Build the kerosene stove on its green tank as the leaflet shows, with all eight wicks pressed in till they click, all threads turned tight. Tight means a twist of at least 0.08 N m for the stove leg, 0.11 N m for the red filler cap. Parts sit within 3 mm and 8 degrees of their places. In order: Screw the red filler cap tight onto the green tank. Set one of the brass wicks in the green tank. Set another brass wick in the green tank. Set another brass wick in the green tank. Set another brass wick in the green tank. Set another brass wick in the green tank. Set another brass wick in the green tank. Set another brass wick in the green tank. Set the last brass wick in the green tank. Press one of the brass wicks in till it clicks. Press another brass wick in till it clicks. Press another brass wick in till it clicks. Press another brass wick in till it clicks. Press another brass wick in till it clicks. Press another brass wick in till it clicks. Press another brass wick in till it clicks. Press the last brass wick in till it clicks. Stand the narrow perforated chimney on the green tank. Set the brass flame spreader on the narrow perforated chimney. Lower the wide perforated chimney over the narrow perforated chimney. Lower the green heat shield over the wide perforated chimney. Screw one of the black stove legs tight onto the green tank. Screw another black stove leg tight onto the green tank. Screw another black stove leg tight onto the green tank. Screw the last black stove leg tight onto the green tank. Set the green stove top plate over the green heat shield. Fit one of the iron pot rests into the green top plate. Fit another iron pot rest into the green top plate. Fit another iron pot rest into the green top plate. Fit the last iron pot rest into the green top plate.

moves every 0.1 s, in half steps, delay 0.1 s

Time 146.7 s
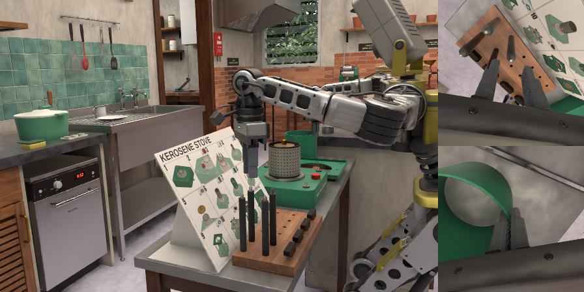C512 R613582699501600500599499514003e679521670 L516562467500600499479500598032e578527435

R494396481
R492396468
R487416440500498500500
R481438417
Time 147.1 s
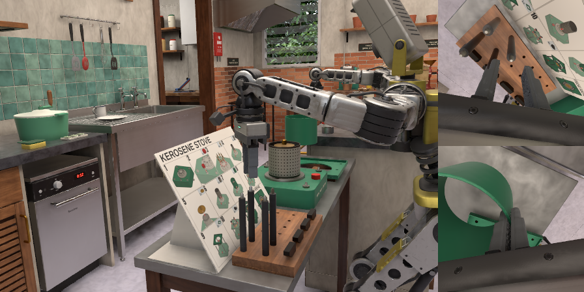C512 R612561693500600500599500515003e679516670 L516562467500600499479501598032e578527435

R477458403499498502500
R478470395499498502500
R477476392e484476497
R475476391499498502500e474468495
